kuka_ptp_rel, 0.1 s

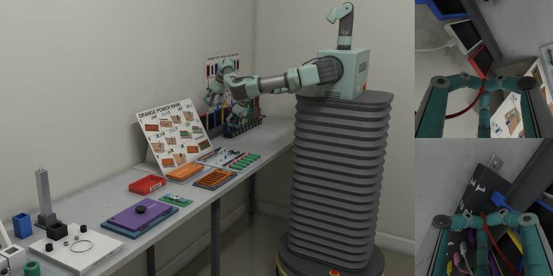R joints 64 17 -77 74 70 -88 84, 647 -82 54, 41 0 -91, 91 0 41, 8, tips 0 -8 133, 13 4 133, -13 4 133. L joints 74 20 -63 79 87 -111 84, 671 124 218, 41 -1 -91, -91 1 -41, 7, tips 0 9 131, 11 -5 133, -12 -6 133. Torso joints 385. Base. Camera -471 1923 679, 52 -80 -29, -84 -54 0

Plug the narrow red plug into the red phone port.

R: PTP_REL {A1 0.05, A2 0.02, A3 0.00, A4 0.35, A5 0.11, A6 -0.33, A7 0.36}
R: GRIP(8.2)
L: PTP_REL {A1 0.00, A2 0.03, A3 -0.01, A4 0.08, A5 0.02, A6 -0.03, A7 0.06}
L: GRIP(6.8)
